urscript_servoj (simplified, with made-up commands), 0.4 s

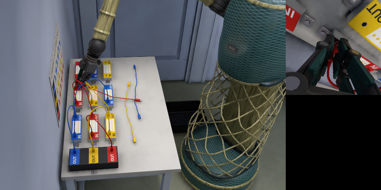R joints 127 31 5 101 -103 -13 79, 815 -441 55, 44 -6 -90, 12 99 0, 11. Torso joints 714. Camera 1385 810 1219, -46 -58 -68, -81 59 4
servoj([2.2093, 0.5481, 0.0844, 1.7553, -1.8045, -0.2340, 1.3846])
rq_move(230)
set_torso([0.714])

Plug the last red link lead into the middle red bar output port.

servoj([2.1776, 0.5365, 0.0802, 1.7364, -1.7893, -0.2165, 1.3792])
rq_move(255)
